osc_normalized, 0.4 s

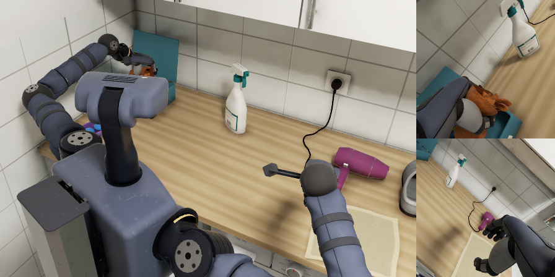R 415 -249 234, 21 10 -97, 87 43 23, 50, tips 15 14 124, 21 79 125, 4 79 125, -12 80 121, -28 81 110. L 542 565 162, 15 0 -99, -97 20 -15, 22, tips 15 -23 124, 21 -60 126, 4 -60 125, -13 -56 122, -28 -91 109. Base. Camera -316 -625 980, 56 57 -60, 71 -70 1

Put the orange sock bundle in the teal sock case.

[0.000, 0.000, 0.000, 0.000, 0.000, 0.000, -0.04, 0.000, 0.000, 0.000, 0.000, 0.000, 0.000, 0.000, 0.000, 0.000, 0.000, 0.000, 0.000, 0.000, 0.000, 0.000, 0.064, 0.345, -0.003, -0.036, -0.057, 0.448, 0.59, 0.000, 0.000, 0.000, 0.000, 0.000, 0.000, 0.000, 0.000, 0.000, 0.000, 0.000, 0.000, 0.005, -0.027, -0.011, 0.000, 0.000, 0.000]
